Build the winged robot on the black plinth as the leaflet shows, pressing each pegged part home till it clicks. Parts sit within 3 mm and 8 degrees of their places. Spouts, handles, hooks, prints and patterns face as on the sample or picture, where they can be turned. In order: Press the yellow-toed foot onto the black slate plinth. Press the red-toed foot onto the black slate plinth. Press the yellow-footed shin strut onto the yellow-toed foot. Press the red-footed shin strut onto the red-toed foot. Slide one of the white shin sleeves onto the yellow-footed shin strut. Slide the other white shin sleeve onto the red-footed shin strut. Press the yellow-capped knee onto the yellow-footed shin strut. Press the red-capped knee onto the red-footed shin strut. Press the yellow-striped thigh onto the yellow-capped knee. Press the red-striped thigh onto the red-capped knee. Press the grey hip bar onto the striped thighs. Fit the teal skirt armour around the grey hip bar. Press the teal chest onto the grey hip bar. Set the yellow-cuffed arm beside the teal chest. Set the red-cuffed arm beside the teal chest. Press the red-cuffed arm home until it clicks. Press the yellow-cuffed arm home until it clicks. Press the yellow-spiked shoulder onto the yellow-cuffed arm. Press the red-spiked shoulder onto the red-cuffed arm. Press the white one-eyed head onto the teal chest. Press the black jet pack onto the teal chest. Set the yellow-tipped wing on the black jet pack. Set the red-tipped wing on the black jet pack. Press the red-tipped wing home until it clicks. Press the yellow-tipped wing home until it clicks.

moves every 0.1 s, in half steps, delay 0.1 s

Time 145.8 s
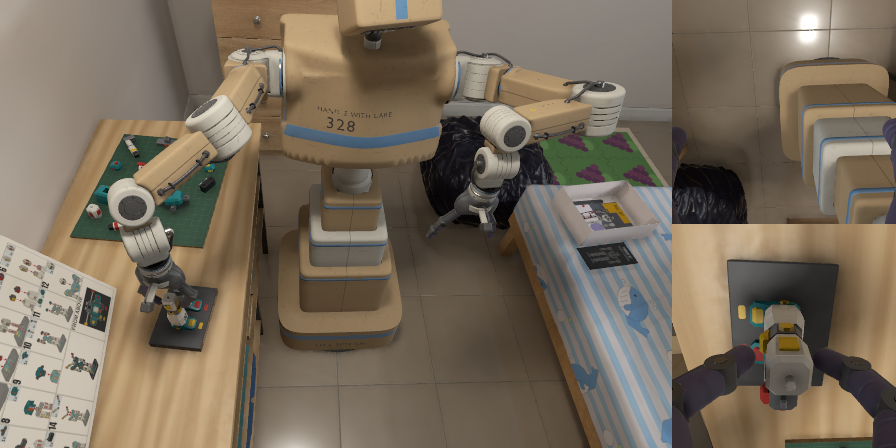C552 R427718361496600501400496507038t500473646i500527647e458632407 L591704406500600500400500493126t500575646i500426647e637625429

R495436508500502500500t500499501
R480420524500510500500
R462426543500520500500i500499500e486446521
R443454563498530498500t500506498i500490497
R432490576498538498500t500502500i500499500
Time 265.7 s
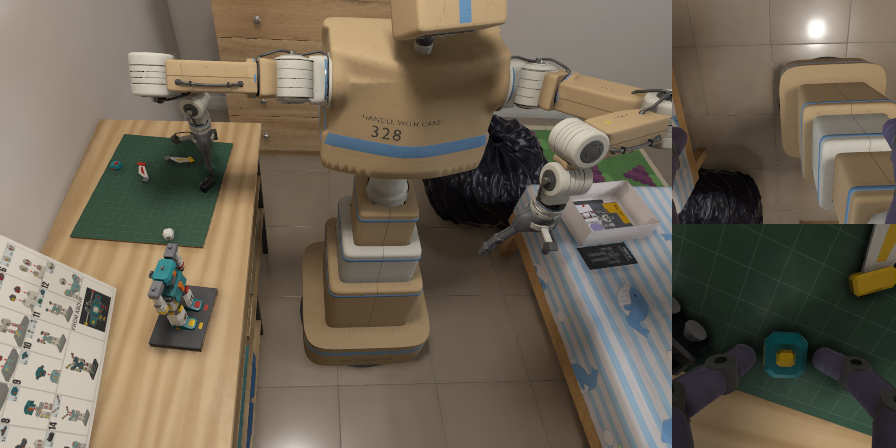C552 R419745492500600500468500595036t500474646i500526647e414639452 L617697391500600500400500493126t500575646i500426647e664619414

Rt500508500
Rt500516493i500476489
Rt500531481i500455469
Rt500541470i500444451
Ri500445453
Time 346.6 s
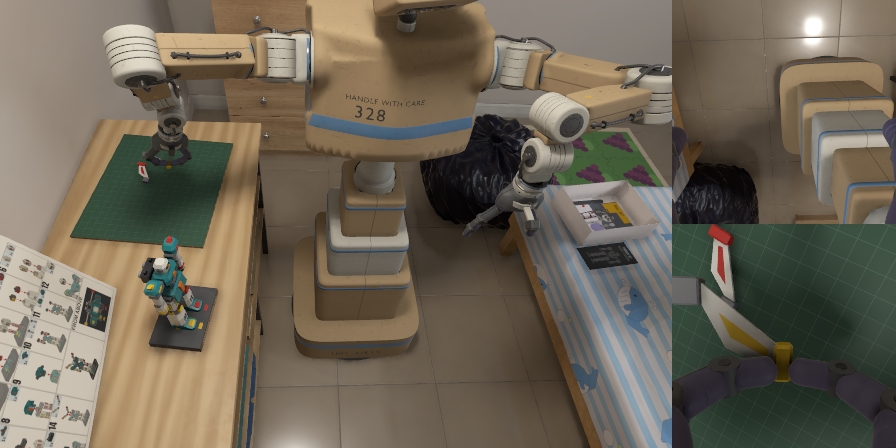C552 R395727471470594517592524531006t500488630i500510631e418615431 L607689398500600500400500493126t500575646i500426647e653611421

R480448405484538529500
R480448403482538530500
R480448403479538532500e596476444
R478448406477538532500e591482456
R480448403475538532500e593488460
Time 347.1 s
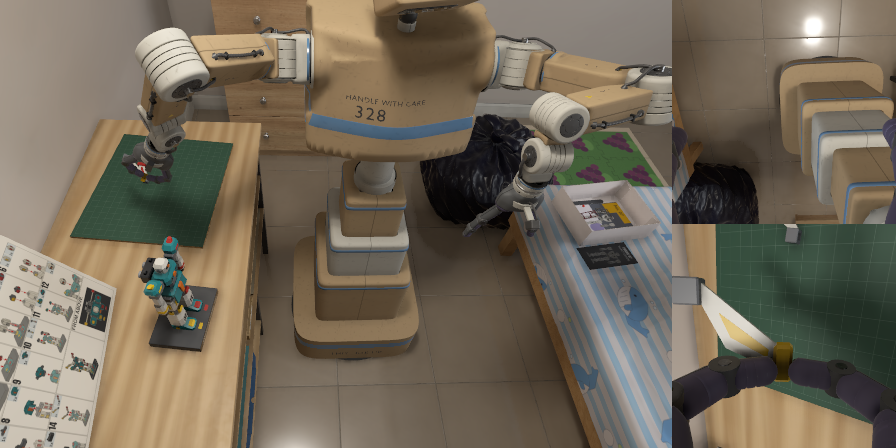C552 R389713445450585516586551495006t500488630i500510631e442606413 L607689398500600500400500493126t500575646i500426647e653611421

R486448403473538532500e603502459
R494446400469538535500e617520458
R506448403469534533500e614522468
R516446402467532533500e605514483
R528446407463532533500e594508494
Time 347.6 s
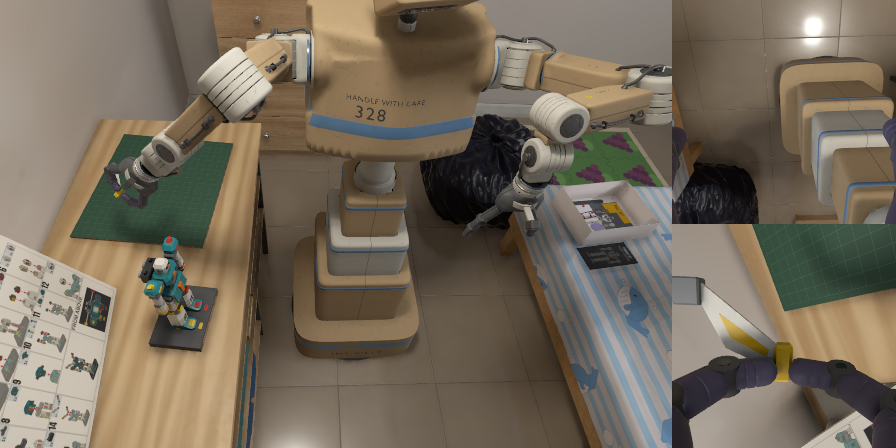C552 R387700419432572515560566455006t500488630i500510631e469607403 L607689398500600500400500493126t500575646i500426647e653611421

R538448408461530533500e590508500
R545448410463528531500e583512505
R545450412463526531500e573516506
R545450414461522531500
R545452412460520529500
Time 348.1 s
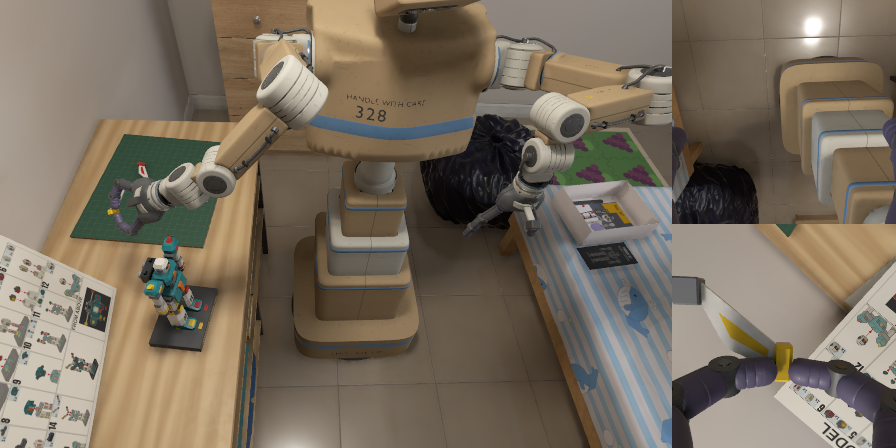C552 R397686394417554513525558422006t500488630i500510631e491609403 L607689398500600500400500493126t500575646i500426647e653611421

R545450412460518527500
R545450412462516527500e524528500
R545450412462512527500e510528495
R543452412464510525500e503540490
R541454412464510523500e503558488
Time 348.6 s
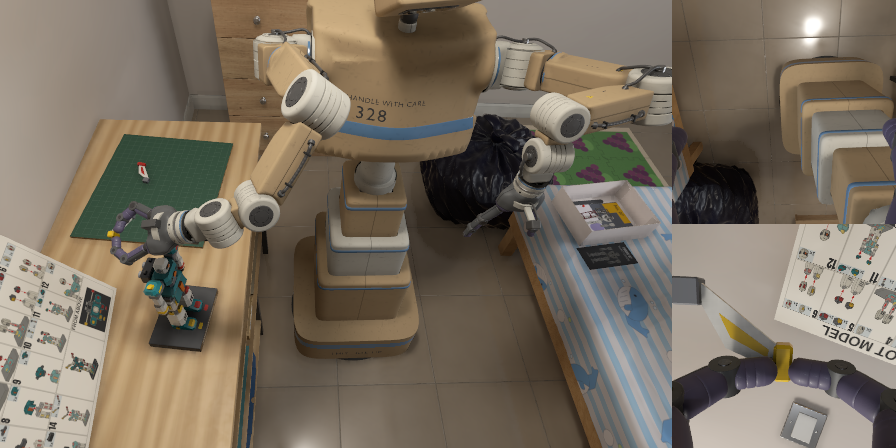C552 R409673370407536510501530405006t500488630i500510631e501615404 L607689398500600500400500493126t500575646i500426647e653611421

R543464412466508523500e494582482
R540496422470506521500e488608481
R529534441473504518500
R515554467483500511500
R503552492493498507500
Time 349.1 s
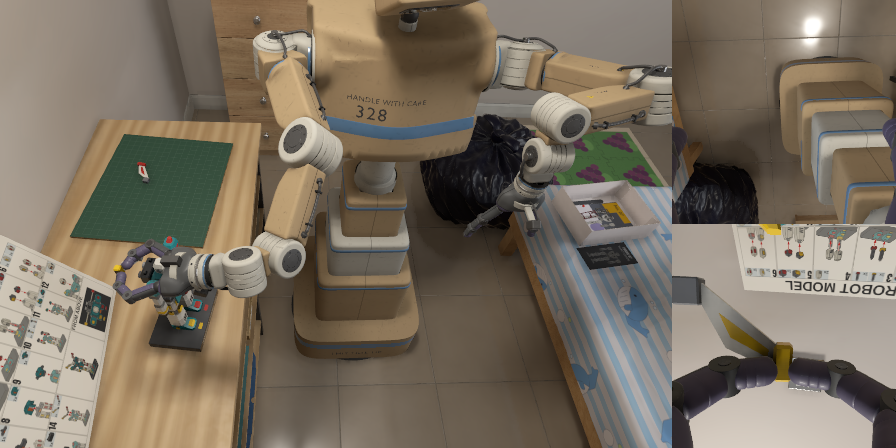C552 R419672349403522509491502400006t500488630i500510631e499636400 L607689398500600500400500493126t500575646i500426647e653610421

R496528502
hold
hold
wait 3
R497496506
hold
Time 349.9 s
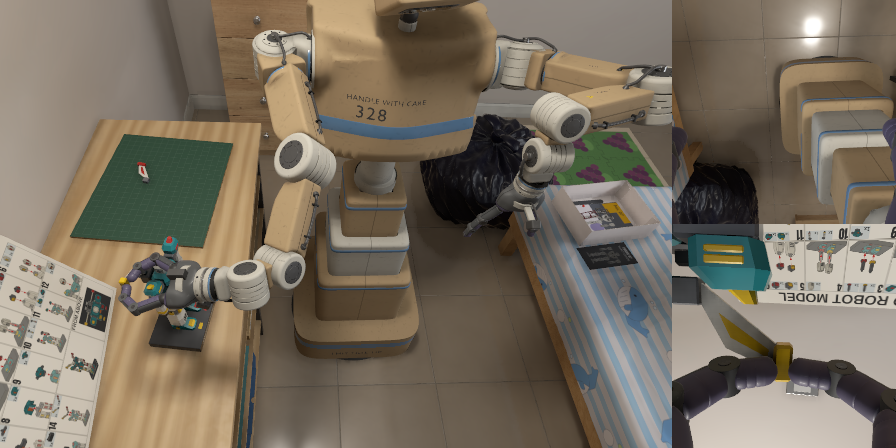C552 R419678349402520508492500400006t500488630i500510631e497645400 L607689398500600500400500493126t500575646i500426647e653610421

hold
hold
R499498506
R499502506500502500500
R499504506e486522499
R499508506e484524497
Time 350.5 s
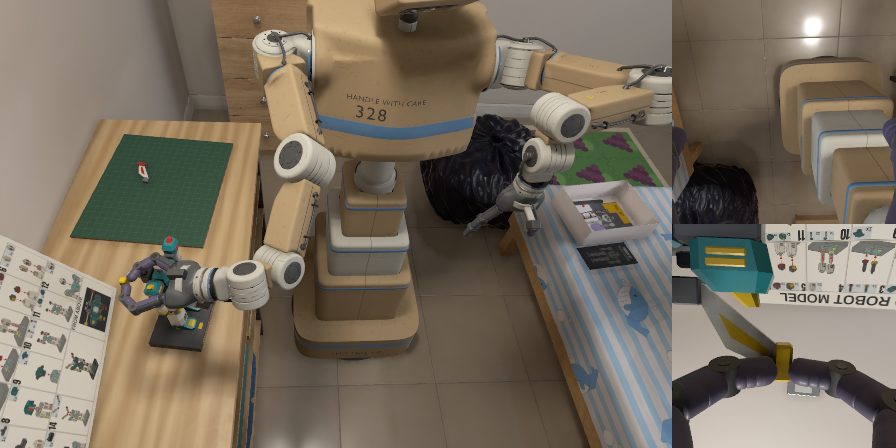C552 R418678349402520509491500400006t500488630i500510631e497645400 L607689398500600500400500493126t500575646i500426647e653610421

R498508504
R499508506
hold
hold
hold
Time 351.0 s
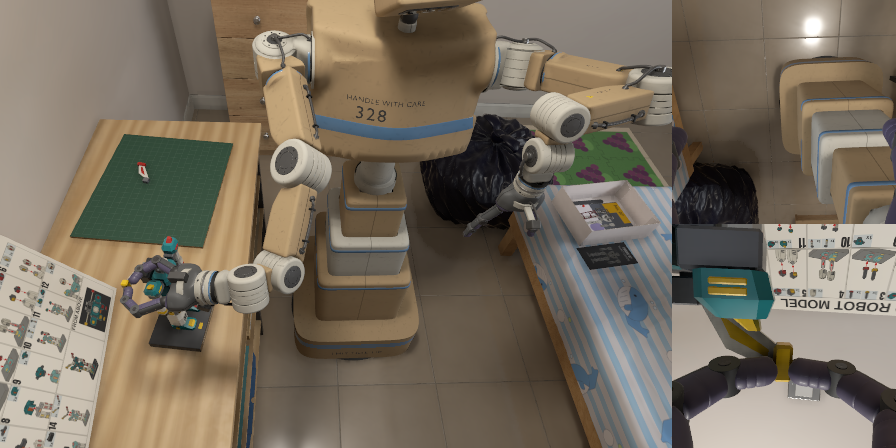C552 R418681349402520509491500400006t500488630i500510631e495649400 L607689398500600500400500493126t500575646i500426647e653611421

R498498504
Rt500504497i500494497
Rt500501499i500498499
Rt500499500i500501500
Rt500497500i500503500
Rt500494500i500506500
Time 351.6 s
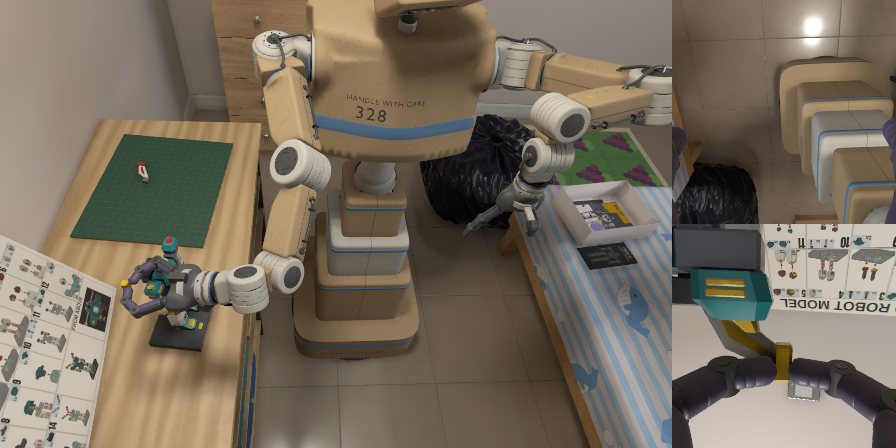C552 R418681349402520509491500400006t500487630i500511631e495649400 L607689398500600500400500493126t500575646i500426647e653611421

Ri500507500
hold
hold
hold
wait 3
R518492504
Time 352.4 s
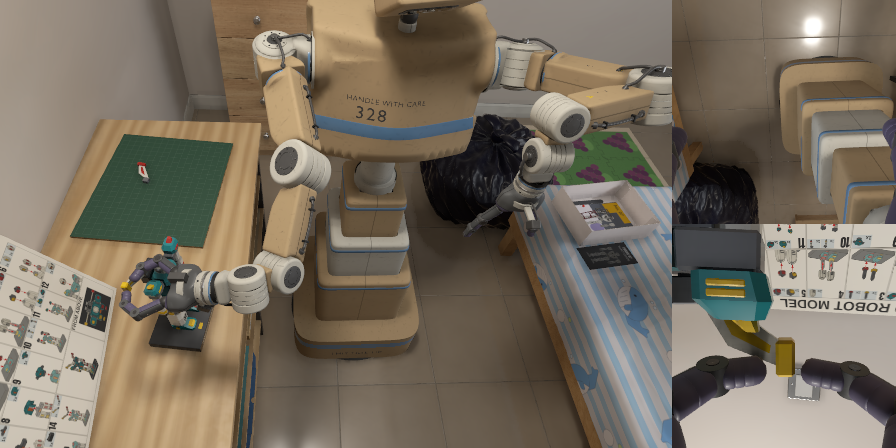C552 R418681349402520509491500400020t500481630i500518631e495649400 L607689398500600500400500493126t500575646i500426647e653611421

R538484503e508512505
R544472502e508510505
R540464503e508504503
R532462503e506502501
R526466504e502504502
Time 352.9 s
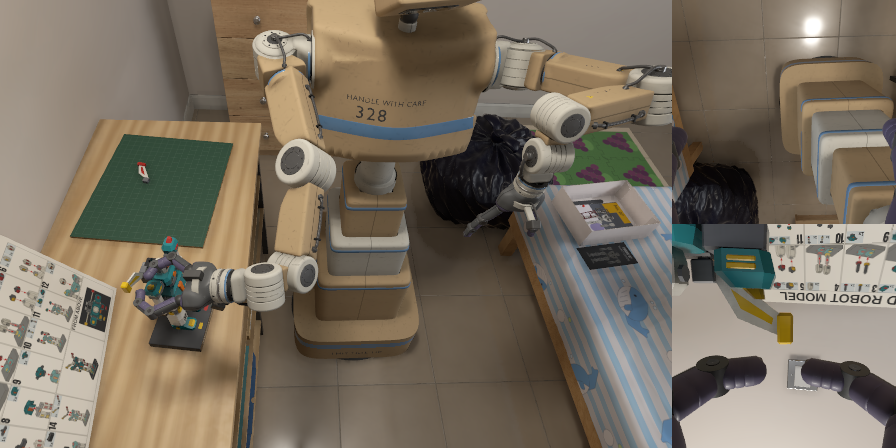C552 R427676348402520509491500400020t500481630i500518631e498649401 L607689398500600500400500493126t500575646i500426647e653611421

R514480505e498506498
R504490506
hold
hold
hold
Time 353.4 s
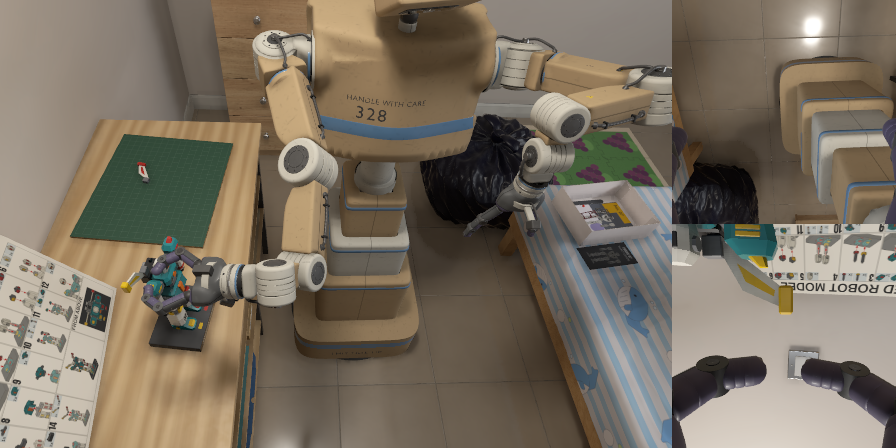C552 R431672348402520509491500400020t500481630i500518631e498649401 L607689398500600500400500493126t500575646i500426647e653611421

hold
R497498508
hold
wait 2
R497466508
R489440513502500498500
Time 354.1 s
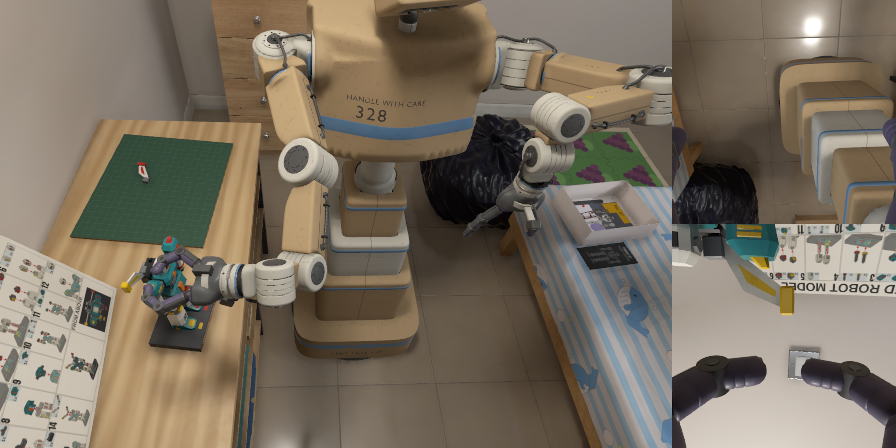C552 R430672348402520509491500400020t500481630i500518631e498649401 L607689398500600500400500493126t500575646i500426647e653611421

R466444527511498493500e508410495
R445470539521494488500e512382501
R434492548531490483500t500499500i500501500e511384511
R423516557538488477500e497410512
R413536562544486472500e476436506
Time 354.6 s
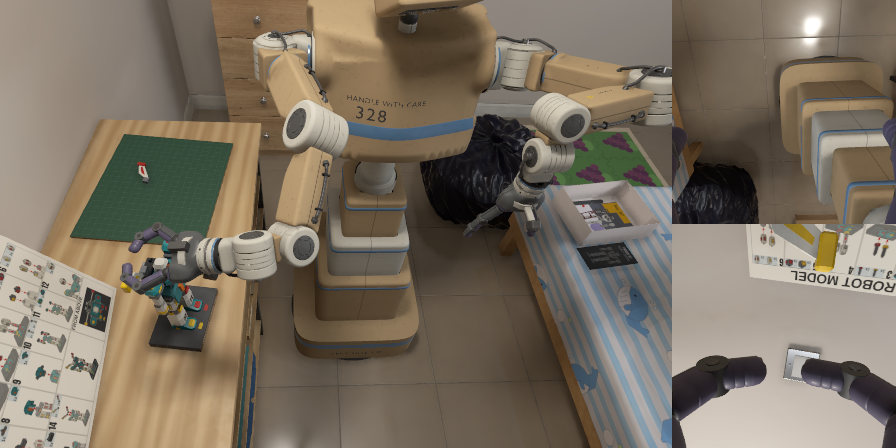C552 R421663354404526508496515401020t500481630i500518631e501624402 L607689398500600500400500493126t500575646i500426647e653611421

R409546562550480470500e464452501
R413544560551476468500e462468497
R417542559551474468500e457478496
R417542559551470466500e449486492
R417542557549468466500e443498489
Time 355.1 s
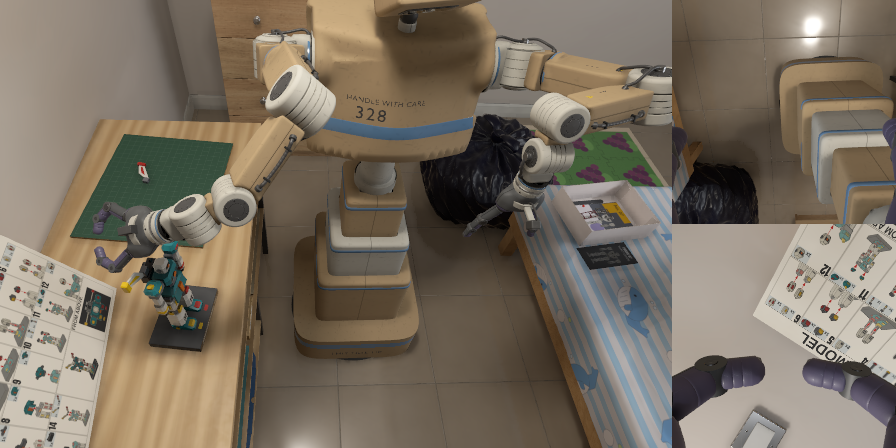C552 R398675369412547508522554419021t500480630i500519631e493612403 L607689398500600500400500493126t500575646i500426647e653611421

R420540555547466468500e431500490
R427538556545462468500e423496494
R431538562543458468500
R440538569541456468500
R450540575541454468500
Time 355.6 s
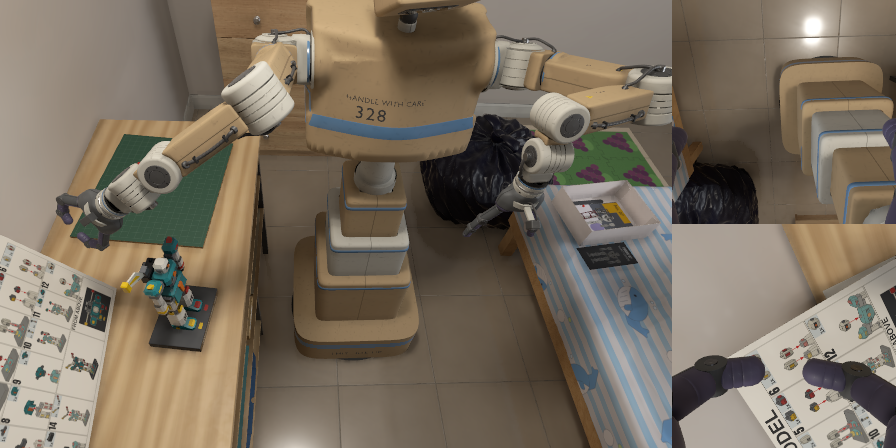C552 R378687384427568506560569460022t500480630i500519631e475610401 L607689398500600500400500493126t500575646i500426647e653611421

R460538578537454469500
R469536583535452469500
R477536586532450471500
R481536588530446471500e422502527
R482536594528444470500e413500538
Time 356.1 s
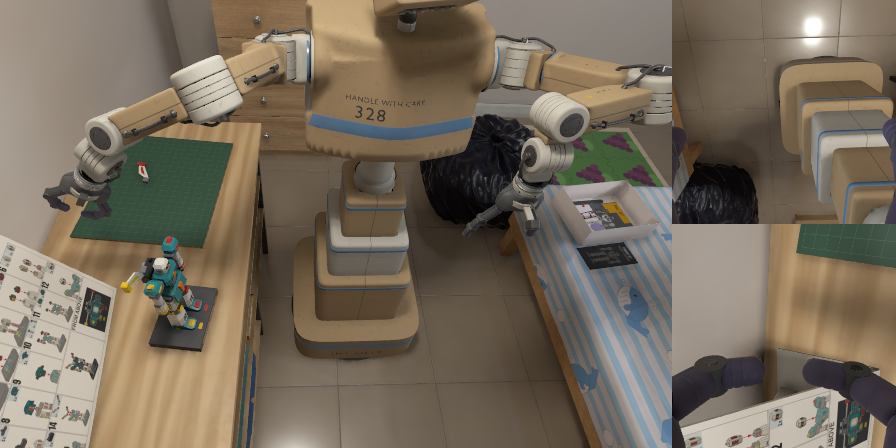C552 R368698404446584505584553513022t500480630i500519631e455611405 L607689398500600500400500493126t500575646i500426647e653611421

R482536594526444470500e411510542
R482540594522442470500e415522543
R482542598520440470500e412532552
R481542602516440473500e411538562
R481544602514440473500
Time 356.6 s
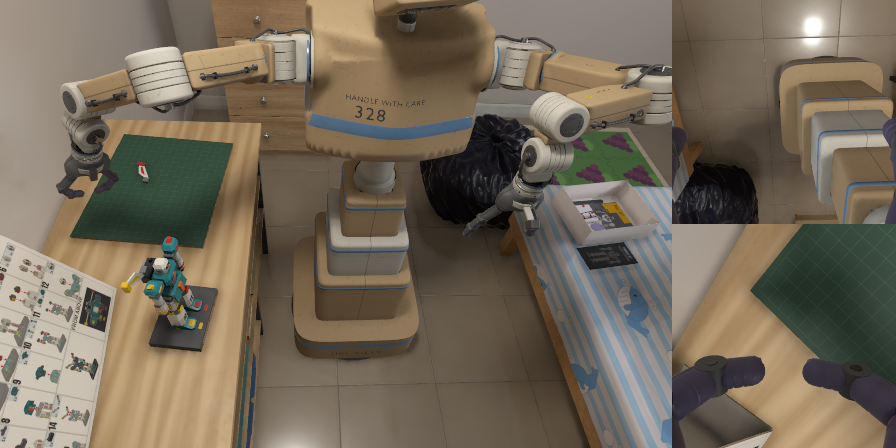C552 R364710429469595503574522564022t500480630i500519631e432614416 L607689398500600500400500493126t500575646i500426647e653611421

R480550600510442473500
R482560592506444475500
R486572575504448478500
R491578557502454480500
R496570528499466486500
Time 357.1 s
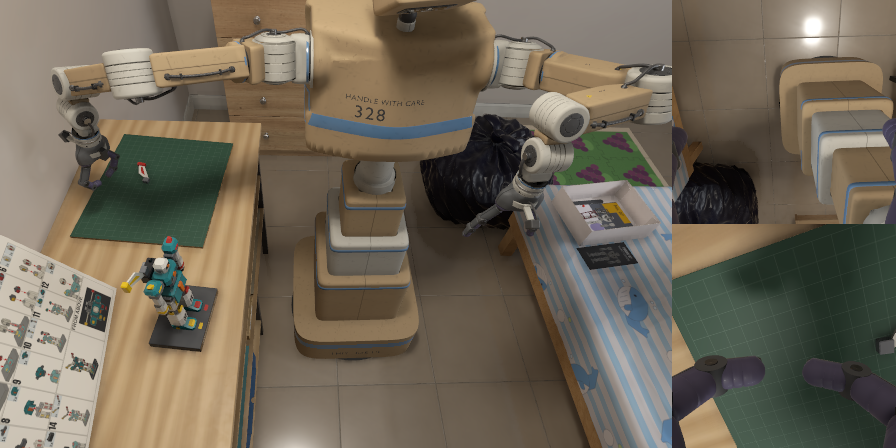C552 R360726453492600501534502594022t500480630i500519631e411629438 L607689398500600500400500493126t500575646i500426647e653611421

R499552510499478492500
R500524502500490496500
hold
R502496500
hold
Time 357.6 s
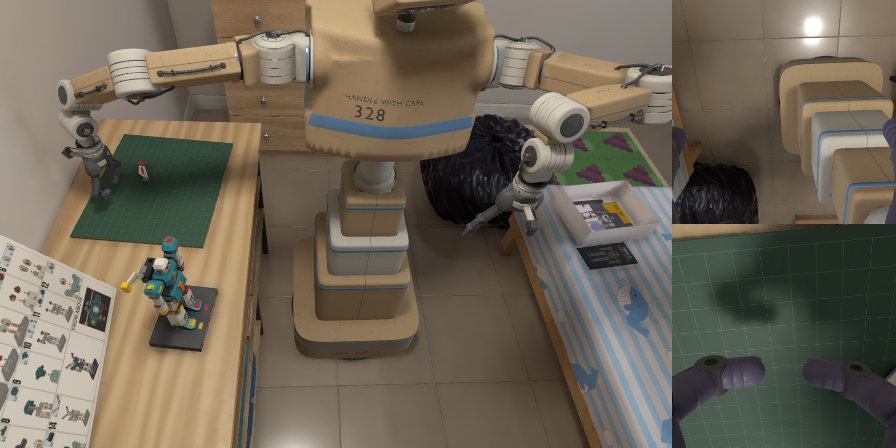C552 R359738456501600500517499599022t500480630i500519631e406638450 L607689398500600500400500493126t500575646i500426647e653611421

B497501500
B488504500
B473508500
B460511500
B449515500
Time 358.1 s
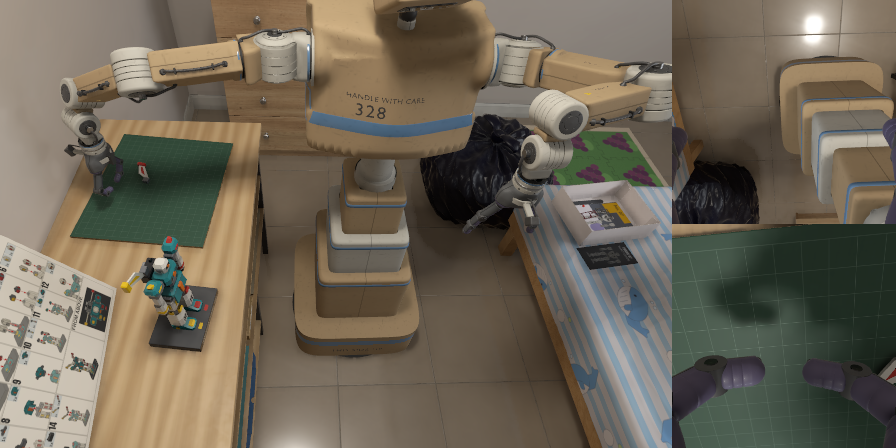C552 R360738461501600501517499599022t500480630i500519631e407638456 L608689402500600500400500493126t500575646i500426647e655611426

B446516500
B449515500
B457512500
B470509500
B486504500
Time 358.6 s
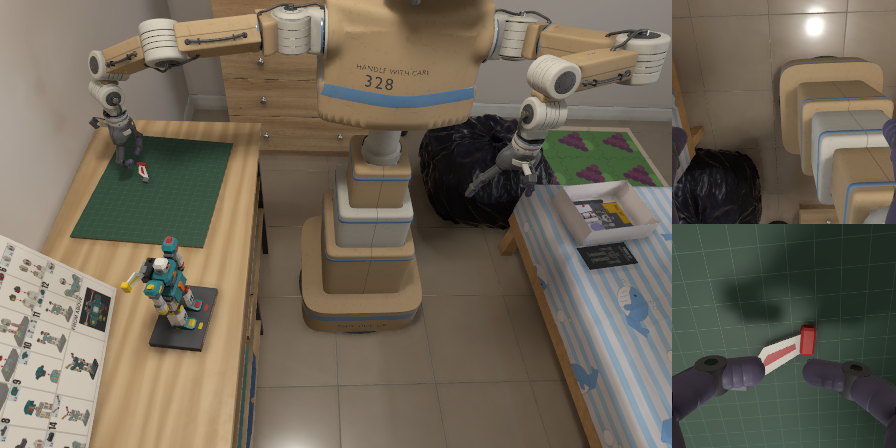C552 R366737488500600500517500599022t500480630i500519631e413638482 L614689430500600500400500493126t500575646i500426647e660611452

hold
hold
hold
hold
hold
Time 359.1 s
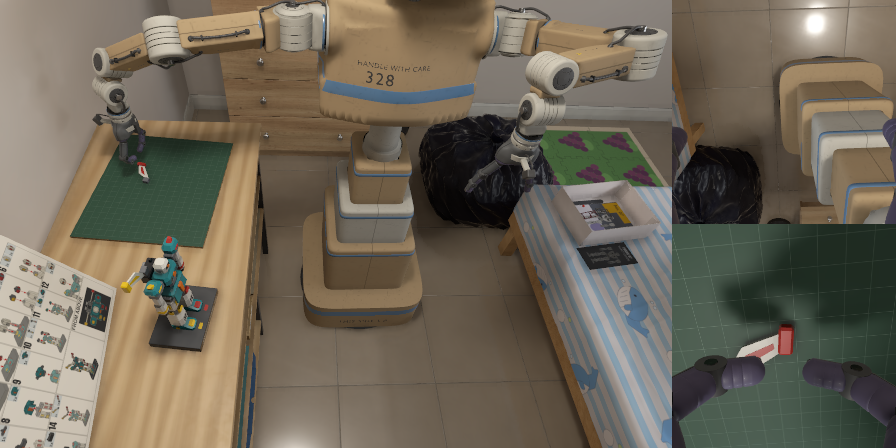C552 R366738491501600501517499599022t500480630i500519631e414638485 L614689432500600500400500493126t500575646i500426647e661611456

hold
hold
R502522500
R498542500500500502500
R494540503e494510529
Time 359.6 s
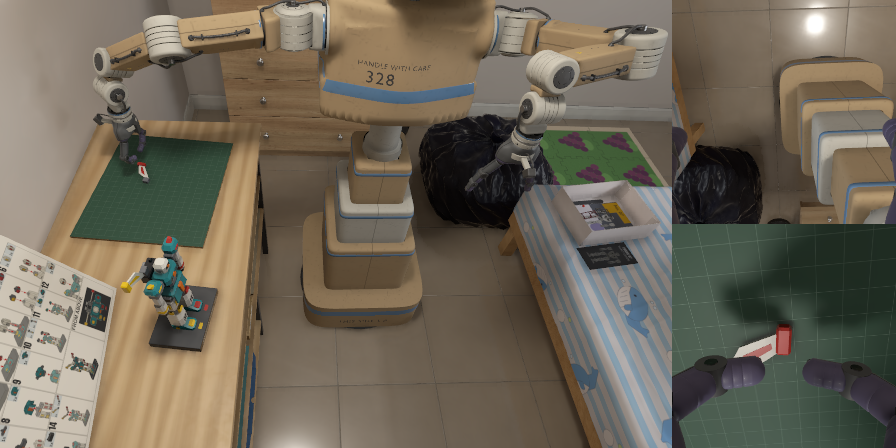C552 R367740491501600500517500599022t500480630i500519631e414639486 L615689433500600500400500493126t500575646i500426647e661611456

R494528503498500504500e491486539
R506518499498500500500e493488535
R514510501
hold
hold
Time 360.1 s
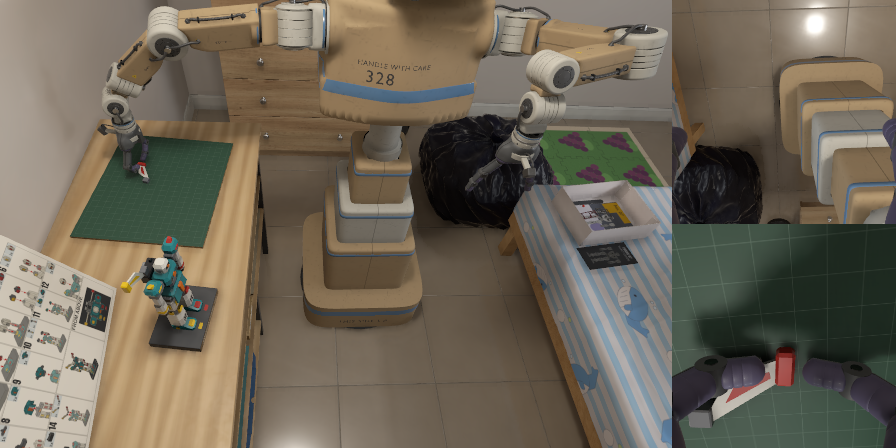C552 R366748491500600499517500599021t500481630i500519631e412639494 L615689433500600500400500493126t500575646i500426647e661611456

Rt500505501i500494500
hold
hold
Rt500503500i500499499
hold
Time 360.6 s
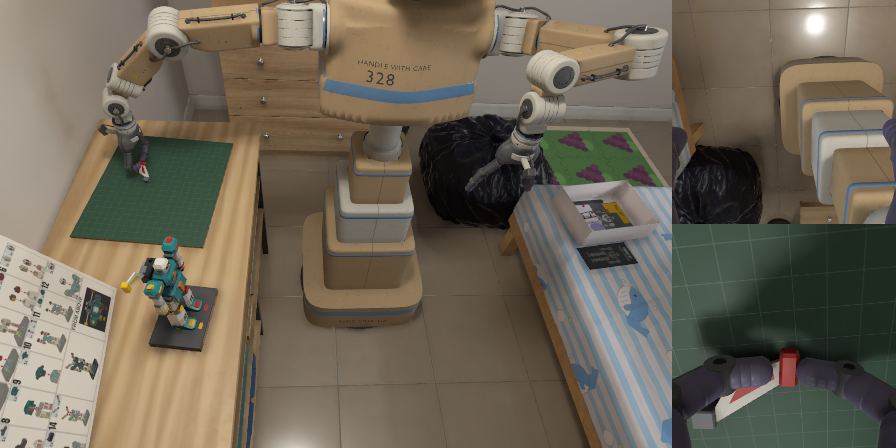C552 R366748491500600500517500599012t500485630i500515631e412639494 L615689433500600500400500493126t500575646i500426647e661611456

Rt500503500
Rt500503501
hold
Rt500503501
Rt500503500
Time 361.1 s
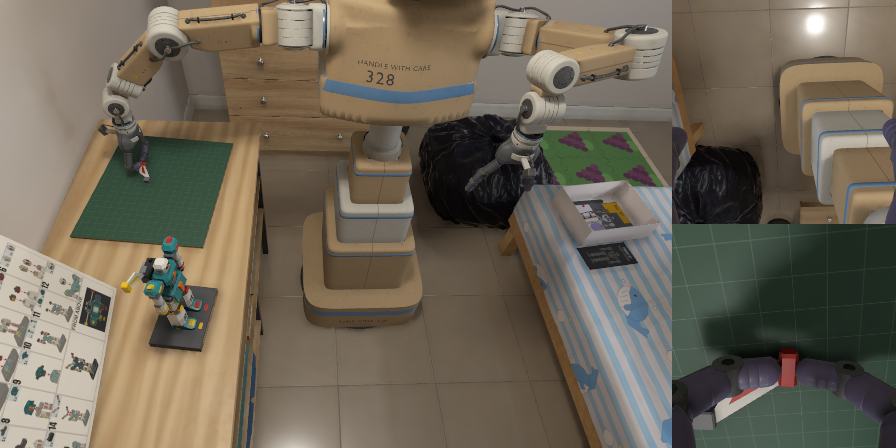C552 R366748491500600500517500599008t500490629i500515630e412639494 L615689433500600500400500493126t500575646i500426647e661611456

Rt500498500
Rt500499499i500496498
Rt500501499i500494498
hold
Rt500502499
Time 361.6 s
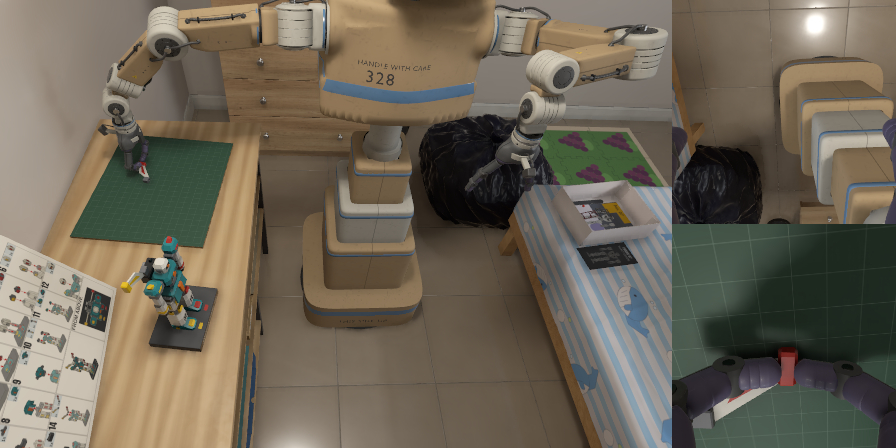C552 R366748491500600500517500599006t500490629i500513630e412639494 L615689433500600500400500493126t500575646i500426647e661611456

Rt500503499i500495498
R502496502t500504498i500494497
Ri500493497
hold
R506484497
R511462489500498504500
R519442468501498510500t500505497
R532434447502500518500e532422409
R540432432502500526500e550414399
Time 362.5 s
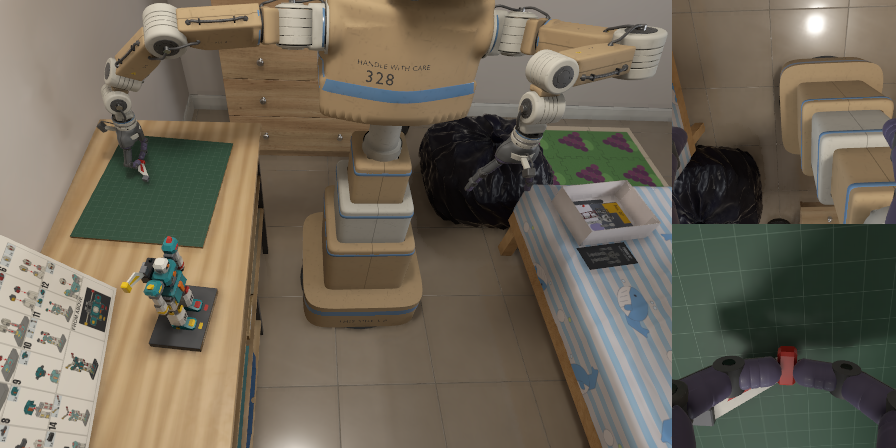C552 R368742488496600500516500599006t500490630i500513630e414632485 L614689433500600500400500493126t500575646i500426647e661611456

R546436426503498530500
R548442426503498532500
R550444422503498534500
R550444422505498536500
R551444419505498538500e607468419
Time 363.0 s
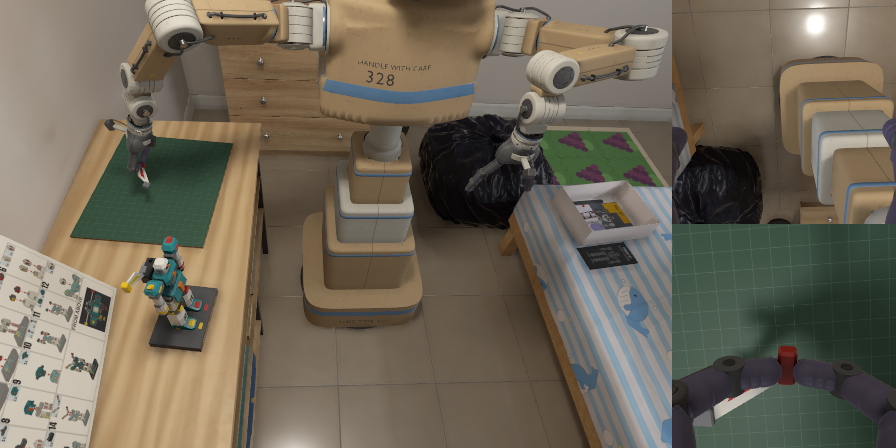C552 R378726468469595502515503599006t500490630i500513630e431613460 L615689433500600500400500493126t500575646i500426647e661611456

R549446420505498538500e625486417
R548446422503500540500e653516411
R548448422503500540500e672538419
R548448422505498540500e666546444
R545448420505498540500
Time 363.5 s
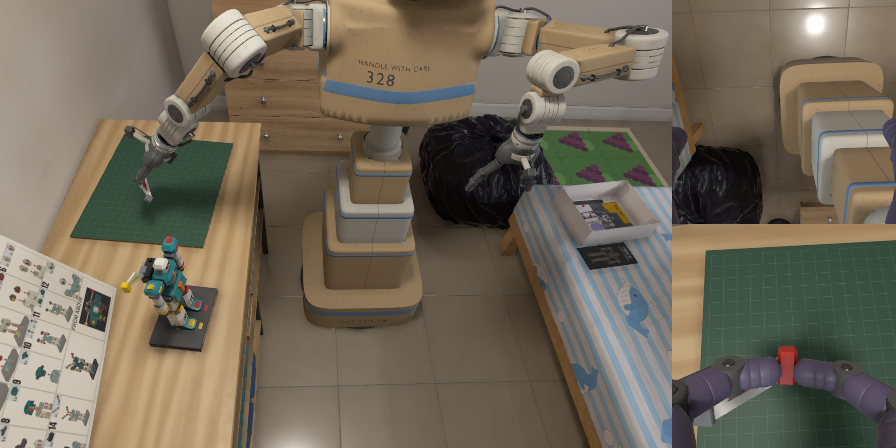C552 R389712447438579505512504599006t500490630i500513630e467612438 L615689433500600500400500493126t500575646i500426647e661611456

R546448422503498540500
R544448422503498540500
R544448422505500540500
R543448420505500540500
R543448420505500540500e559552509
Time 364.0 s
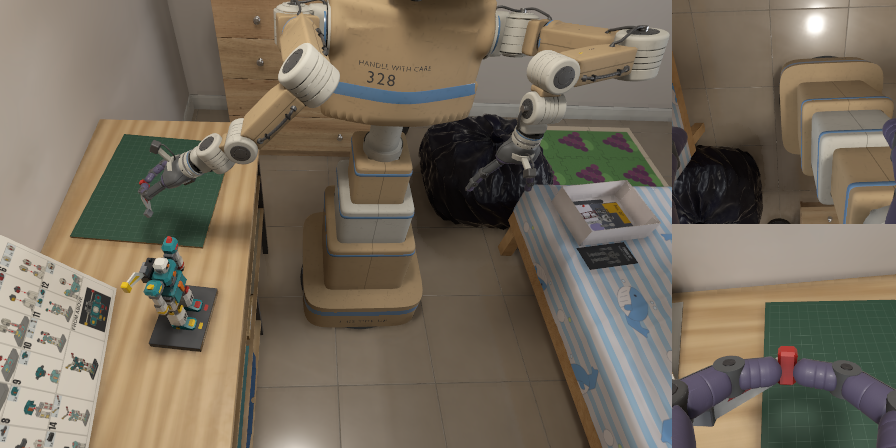C552 R400698425415552507509503600006t500490630i500513630e499622434 L615689433500600500400500493126t500575646i500426647e661610456

R543448420505498538500e543554506
R543446418505498538500e523556506
R543446418503500536500e506562501
R539446420503500534500e496572500
R538450425505500530500
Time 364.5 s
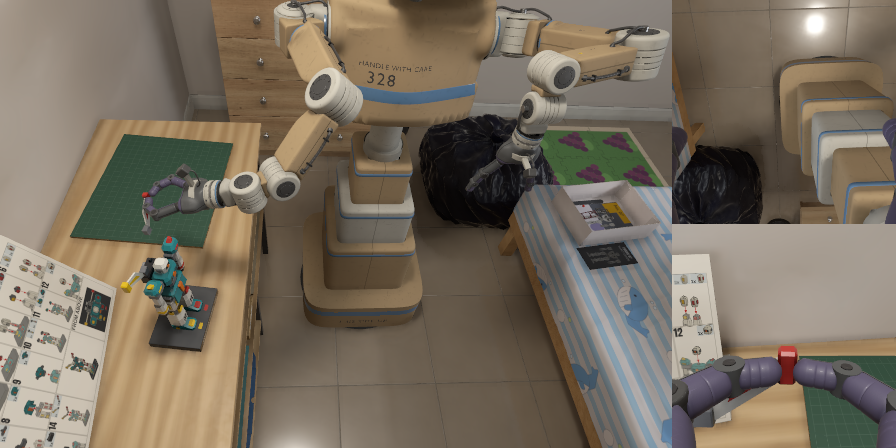C552 R412683403402520508508502600006t500490630i500513630e509635436 L615689433500600500400500493126t500575646i500426647e661610456

R536456427504500528500
R531476439504498520500
R521504460503498512500
R508514481
R500508496
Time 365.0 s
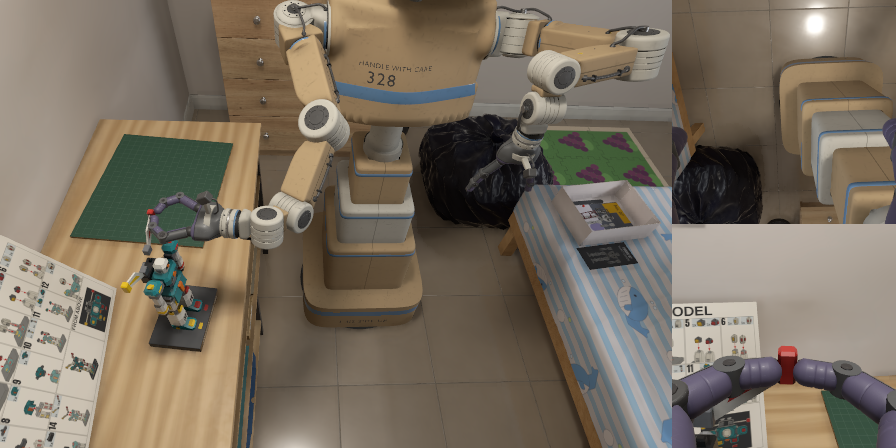C552 R421676386400501508508500600006t500490630i500513630e504655437 L615689433500600500400500493126t500575646i500426647e661610456

hold
hold
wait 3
R500496504
hold
hold
